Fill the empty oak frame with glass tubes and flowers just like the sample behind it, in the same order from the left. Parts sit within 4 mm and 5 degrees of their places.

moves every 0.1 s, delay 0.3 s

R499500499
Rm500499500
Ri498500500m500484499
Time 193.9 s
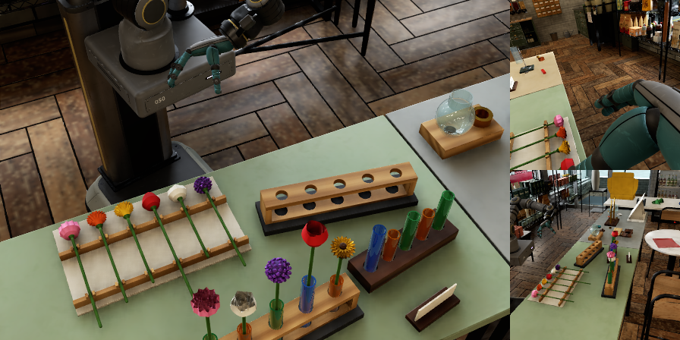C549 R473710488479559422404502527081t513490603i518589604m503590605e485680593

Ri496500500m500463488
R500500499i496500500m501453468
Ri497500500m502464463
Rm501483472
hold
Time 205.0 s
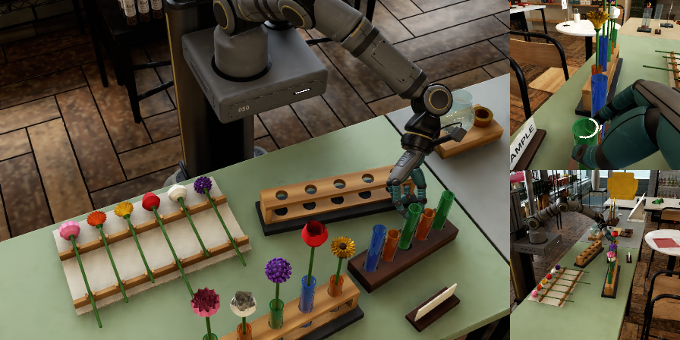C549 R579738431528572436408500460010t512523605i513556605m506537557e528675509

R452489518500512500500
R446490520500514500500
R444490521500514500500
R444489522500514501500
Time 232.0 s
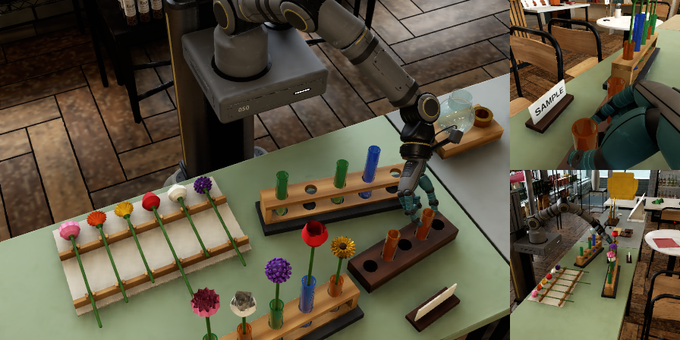C549 R589752437544570444422500438020t513517605i513562605m505537562e529677509

Rt500505500i500495500
Rt499505500i500495500
Rt499501500i500498500
Rt500505498i501495498m500500499
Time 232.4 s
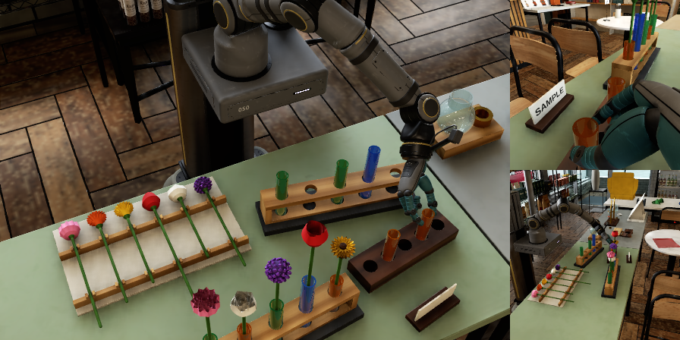C549 R589752437544570444422500438013t513522605i513558605m505537562e529677509

Rt501506498i501494498m500500497
R499498500t501508498i501492498
R499489500i500493499m500500497
R499478500m500500497
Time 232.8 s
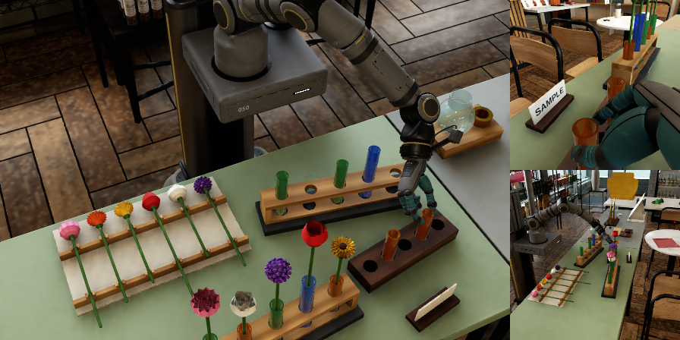C549 R589752437544570444422500438011t513523605i513556605m505537562e529677509

R498468502
R497464507500501500500
R494468518500504500500m500500498
R491475530500507500500
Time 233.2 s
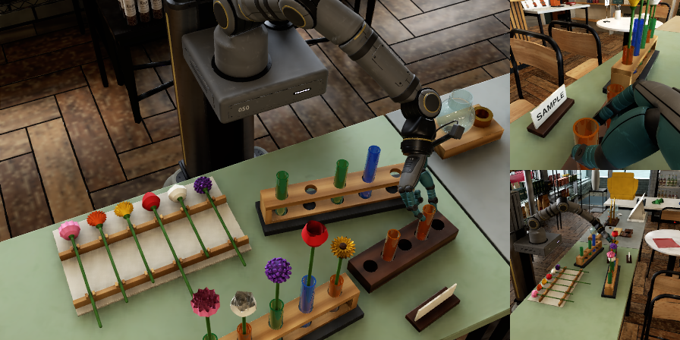C549 R588746437544570444422500438011t513523604i512556606m505537557e527673510

R488481542500510500500
R486481551500512500500
R484481554500513500500
R484482553501513500500
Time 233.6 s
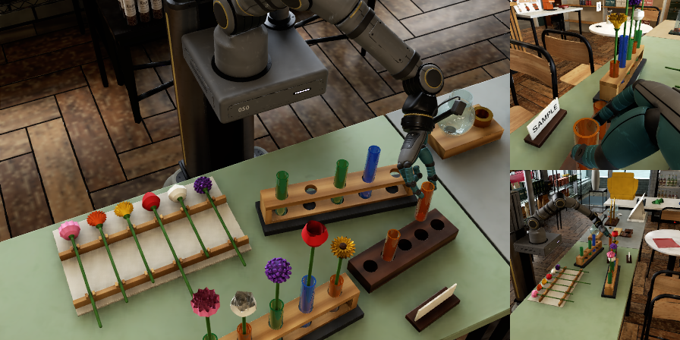C549 R586736446540570441418500443011t513523604i512556606m505537555e525666515

R486487543501511501500
R490494533501508501500
R493504520
R496510510500502500500
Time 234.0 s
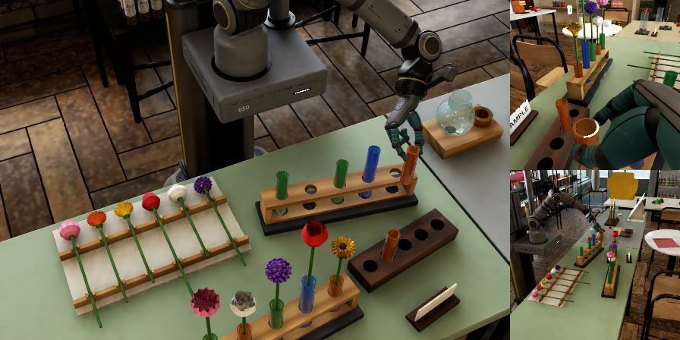C549 R580730465531570436410500456011t513523604i512556606m505537555e523659523

R498509503
hold
R500501500
hold
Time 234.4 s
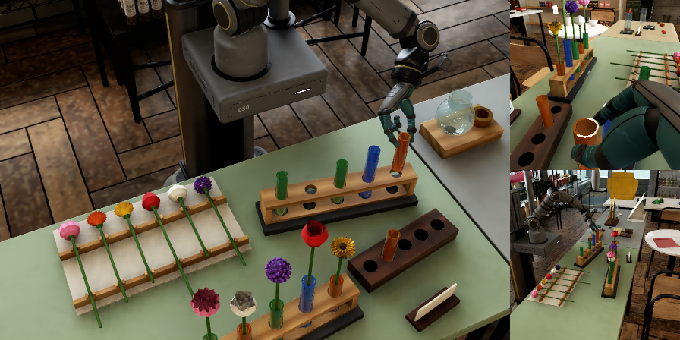C549 R579732470529571435408500460011t513523604i512556606m505537555e524659525

hold
R499500499
R499501499500500501500
R500502499
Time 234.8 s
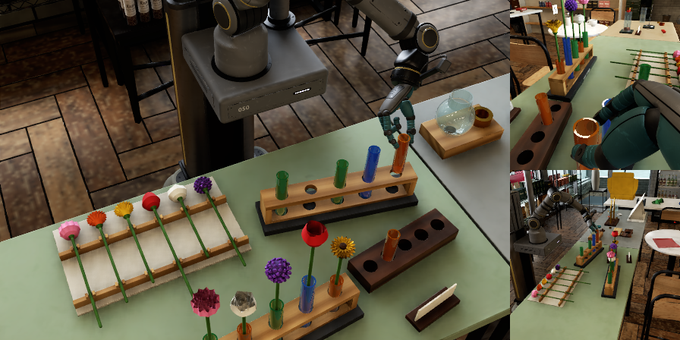C549 R579733470528571435408500460011t513523604i512556606m505537555e524659524

R501503499499500502500
R500504499499500502500
R500505499499500502500
R499505500
R500506500
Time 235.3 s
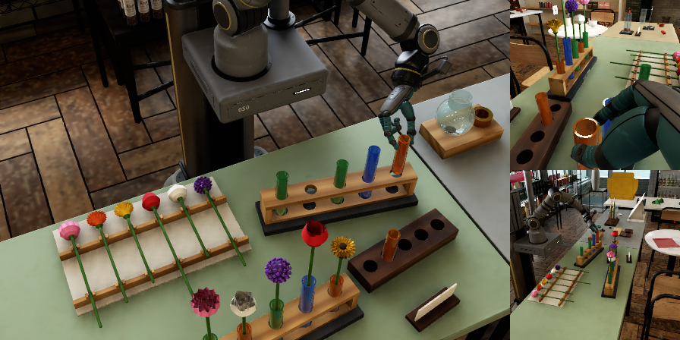C549 R579733470528571435408499460011t513523604i512556606m505537555e525660524

R499506500
hold
hold
Rt499507499
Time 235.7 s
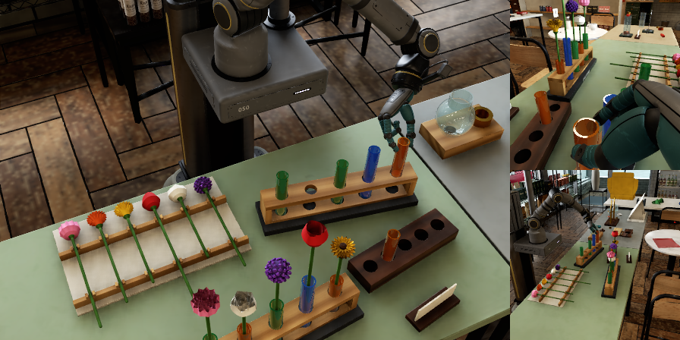C549 R579735470526571434409497460011t513523604i512556606m505537555e526661523

hold
R500500499
hold
hold
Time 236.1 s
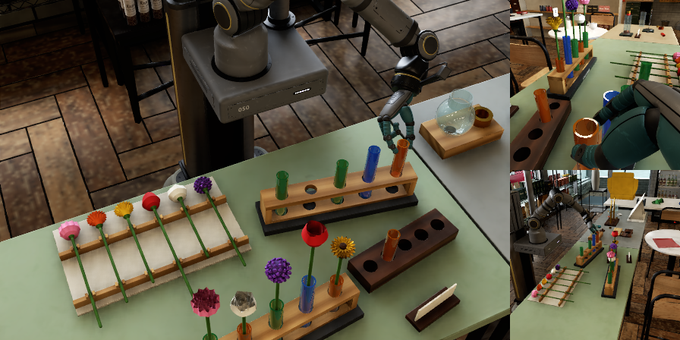C549 R579736470526571434409497460011t513523604i512556606m505537555e527661523

R499509500
R499518500501500500500
R499527500
R499529499
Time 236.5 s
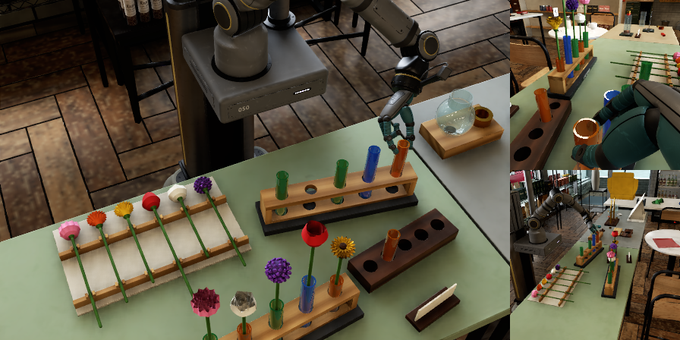C549 R579737470526571434409497460011t512523605i512556606m505537555e527661523

R499525499
R499518499t501505499i501494499
R499509500500500499500t500502500i500498500
Rt500499500i500501500
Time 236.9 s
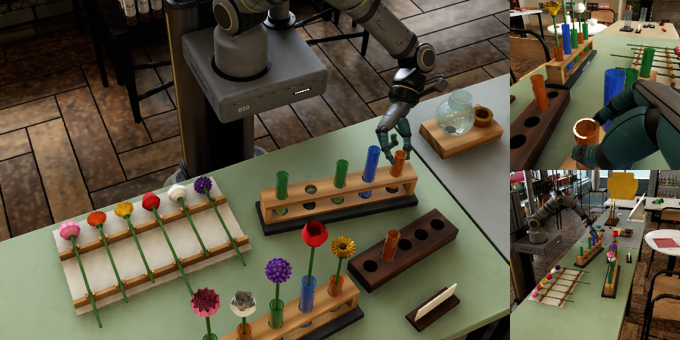C549 R579746470526571435408497460011t512523605i512556606m505537555e530665521

Rt500499500i500501500
Rt500498500i500502500
R500500499t500497500i500502500
Ri500503500
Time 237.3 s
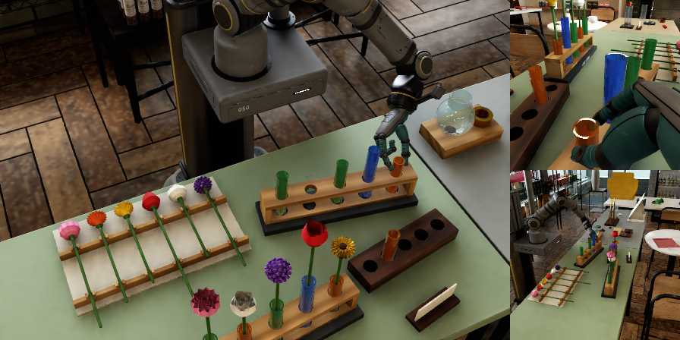C549 R579749470527571435408497460013t512522605i512557606m505537555e531667519

Ri500501500m500500502
Rm500500505
Rm500500505
Rm500500504
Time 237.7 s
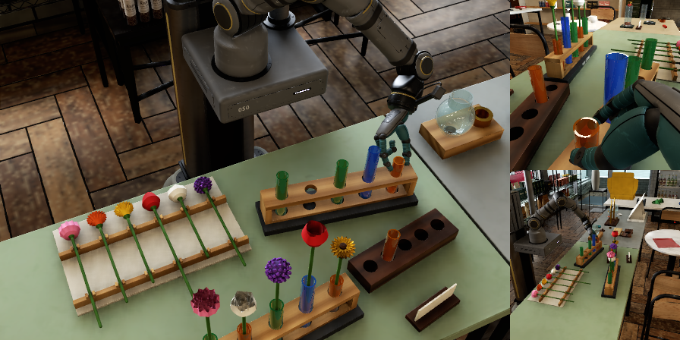C549 R579750470527571435408497460017t512519605i512560606m505537556e531667519

Rt500500499
R499498501m500500502
R496493506t500497500i500502500
R494485512i500502499
R490474516
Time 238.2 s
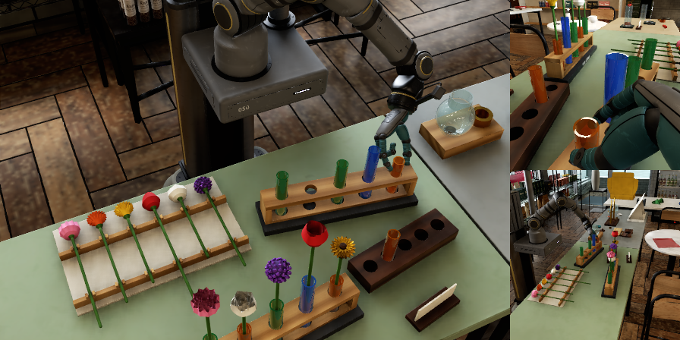C549 R579750470527571435408497460017t512519605i512560606m505537561e531667519

R488464516
R486458509t501500500i500501500
R487457500501500500500
R489466485
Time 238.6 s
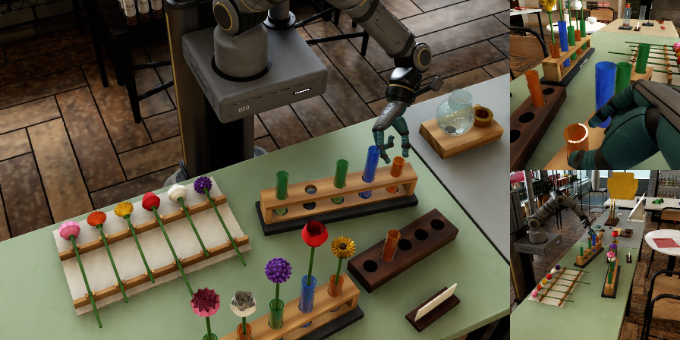C549 R578745473527571435409498460020t512517605i513561605m505537562e529664522

R492477473
R494493460
R494504452500500499500
R493515447
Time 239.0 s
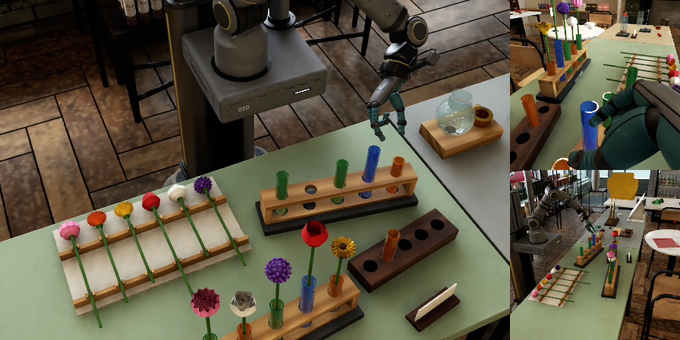C549 R573731475527571435409498460020t513517605i513562605m505537562e520655528

R493520445501500499500
R492525445e503522470
R491526447
R491526452500500499500
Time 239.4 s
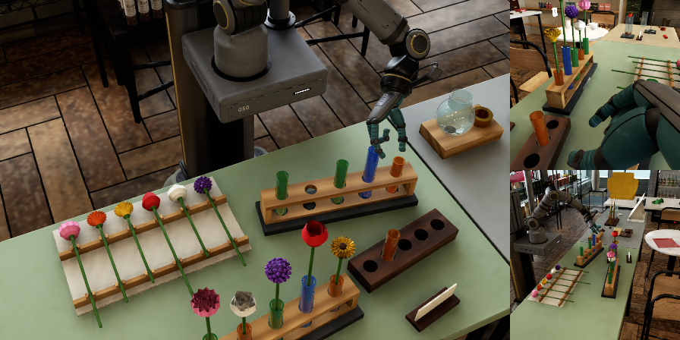C549 R571730459527571436408499460020t513517605i513562605m505537562e519657524

R492523458
R495517469
R496511479
R498506490
